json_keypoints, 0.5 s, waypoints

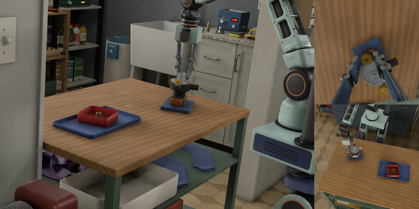R 558 -30 1014, 0 0 -100, -94 -33 0, 34. Base. Camera -704 1561 1469, 63 -72 -28, -73 -67 10
{"arm": {"points": [558.3, -30.3, 1133.6, 583.8, -21.5, 1013.6, 532.8, -39.3, 1013.6]}, "base": [0.0, 0.0, 0.000]}

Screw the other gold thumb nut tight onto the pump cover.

{"arm": {"points": [558.2, -30.3, 1133.7, 571.9, -20.4, 1013.7, 544.5, -40.7, 1013.7]}, "base": [-0.1, -0.2, 0.000]}
